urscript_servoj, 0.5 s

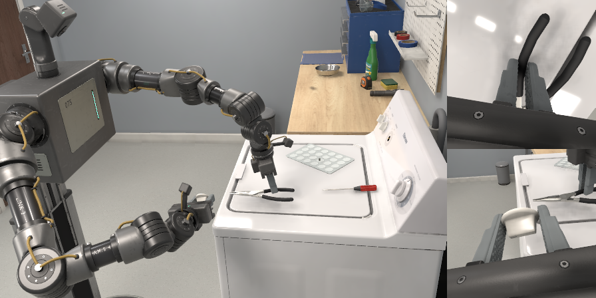R joints 40 42 -43 98 -48 27 -146, 522 -116 116, 7 98 -18, 98 -4 19, 39. L joints 90 -9 -110 33 -72 7 -32, 700 68 51, 21 4 -98, 22 -98 0, 11. Torso joints 799. Camera 855 -1113 775, -23 87 -43, 97 21 -9
servoj([0.7059, 0.7390, -0.7502, 1.7044, -0.8389, 0.4645, -2.5541]) # right
rq_move(164) # right
servoj([1.5770, -0.1530, -1.9249, 0.5751, -1.2569, 0.1228, -0.5649]) # left
rq_move(230) # left
set_torso([0.799])

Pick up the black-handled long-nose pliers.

servoj([0.8523, 0.7743, -0.9347, 1.4958, -1.0656, 0.4067, -2.6200]) # right
rq_move(187) # right
servoj([1.6126, -0.1919, -1.9488, 0.7491, -1.3503, 0.1013, 0.1291]) # left
rq_move(255) # left
set_torso([0.801])
